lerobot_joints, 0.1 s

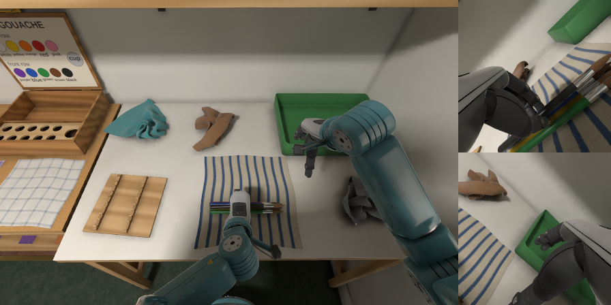R joints 27 23 -25 122 15 -98 33, 467 -189 211, 0 0 -100, 100 0 0, 96, tips 15 -12 123, 21 106 124, 4 106 125. L joints 6 -1 -55 89 -52 -62 69, 401 -34 38, 37 0 -93, -93 0 -37, 7, tips 15 -37 124, 22 -58 125, 4 -59 125. Torso joints 381. Base. Head 0 52. Camera 120 0 651, 62 0 -78, 0 -100 0
{"right_j1.pos": 27.1, "right_j2.pos": 23.5, "right_j3.pos": -24.7, "right_j4.pos": 122.1, "right_j5.pos": 14.5, "right_j6.pos": -98.4, "right_j7.pos": 32.8, "right_grip.pos": 100, "right_thumb_x.pos": 15.0, "right_thumb_y.pos": -12.0, "right_thumb_z.pos": 123.1, "right_index_x.pos": 21.2, "right_index_y.pos": 105.6, "right_index_z.pos": 124.3, "right_middle_x.pos": 4.0, "right_middle_y.pos": 106.3, "right_middle_z.pos": 125.3, "left_j1.pos": 6.0, "left_j2.pos": -1.3, "left_j3.pos": -55.2, "left_j4.pos": 89.5, "left_j5.pos": -52.5, "left_j6.pos": -61.8, "left_j7.pos": 69.2, "left_grip.pos": 7, "left_thumb_x.pos": 15.2, "left_thumb_y.pos": -36.7, "left_thumb_z.pos": 124.3, "left_index_x.pos": 21.6, "left_index_y.pos": -58.5, "left_index_z.pos": 124.7, "left_middle_x.pos": 4.4, "left_middle_y.pos": -58.5, "left_middle_z.pos": 125.2, "t1.pos": 381.3, "forward.pos": 0.0, "left.pos": 0.0, "turn_left.pos": 0.0, "pan.pos": 0.0, "tilt.pos": 51.6}

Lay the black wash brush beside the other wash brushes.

{"right_j1.pos": 27.0, "right_j2.pos": 23.5, "right_j3.pos": -24.7, "right_j4.pos": 122.1, "right_j5.pos": 14.5, "right_j6.pos": -98.4, "right_j7.pos": 32.8, "right_grip.pos": 100, "right_thumb_x.pos": 15.0, "right_thumb_y.pos": -12.0, "right_thumb_z.pos": 123.1, "right_index_x.pos": 21.2, "right_index_y.pos": 105.6, "right_index_z.pos": 124.3, "right_middle_x.pos": 4.0, "right_middle_y.pos": 106.3, "right_middle_z.pos": 125.3, "left_j1.pos": 6.0, "left_j2.pos": -1.3, "left_j3.pos": -55.1, "left_j4.pos": 89.0, "left_j5.pos": -52.6, "left_j6.pos": -61.4, "left_j7.pos": 69.6, "left_grip.pos": 0, "left_thumb_x.pos": 16.9, "left_thumb_y.pos": -51.8, "left_thumb_z.pos": 118.7, "left_index_x.pos": 20.8, "left_index_y.pos": -49.2, "left_index_z.pos": 121.2, "left_middle_x.pos": 3.9, "left_middle_y.pos": -53.1, "left_middle_z.pos": 122.9, "t1.pos": 381.3, "forward.pos": 0.0, "left.pos": -0.1, "turn_left.pos": 0.0, "pan.pos": 0.0, "tilt.pos": 51.6}
